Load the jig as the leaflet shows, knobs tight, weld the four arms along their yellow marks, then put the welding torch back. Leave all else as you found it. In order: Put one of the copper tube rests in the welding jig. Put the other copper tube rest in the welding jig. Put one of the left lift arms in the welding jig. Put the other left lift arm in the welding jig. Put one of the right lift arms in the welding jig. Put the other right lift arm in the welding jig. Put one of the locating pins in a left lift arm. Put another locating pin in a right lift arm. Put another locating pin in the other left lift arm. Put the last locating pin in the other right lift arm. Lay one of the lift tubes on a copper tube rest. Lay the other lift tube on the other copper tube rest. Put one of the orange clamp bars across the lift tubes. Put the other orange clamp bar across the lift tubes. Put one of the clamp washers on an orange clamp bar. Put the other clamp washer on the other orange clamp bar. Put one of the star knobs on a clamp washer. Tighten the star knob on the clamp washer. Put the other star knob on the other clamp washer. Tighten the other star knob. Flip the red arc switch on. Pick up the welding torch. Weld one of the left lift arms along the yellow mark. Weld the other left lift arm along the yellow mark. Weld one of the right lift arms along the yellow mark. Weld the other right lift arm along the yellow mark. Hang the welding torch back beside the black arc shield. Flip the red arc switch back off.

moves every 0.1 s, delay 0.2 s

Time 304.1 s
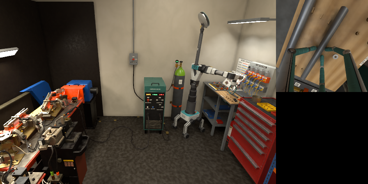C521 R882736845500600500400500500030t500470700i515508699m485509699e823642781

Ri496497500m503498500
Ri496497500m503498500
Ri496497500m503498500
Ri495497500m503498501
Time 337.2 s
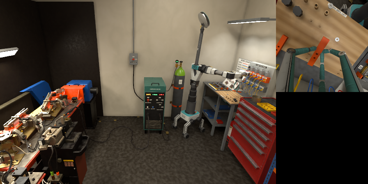C521 R886716835490600500502501600012t500472698i503503699m496503699e823641781

R495497576
R495498577e543509533
R495498577e543508537
R494497577e543506541
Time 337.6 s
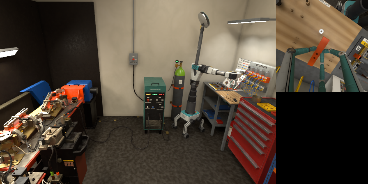C521 R885716859490599500502501600012t500472698i503503699m496503699e837644790

R494497577
R494497576
R494498576501500500500
R495498576
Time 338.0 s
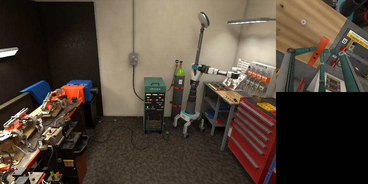C521 R884716881490599500502501600012t500472698i503503699m496503699e848646801

R495498576
R494497576
R494498576
R494500575
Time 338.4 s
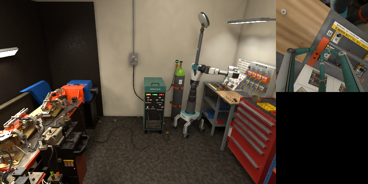C521 R883716908489599500502500600012t500472698i503503699m496503699e863649824

R495503570e518503560
R496503551
hold
hold
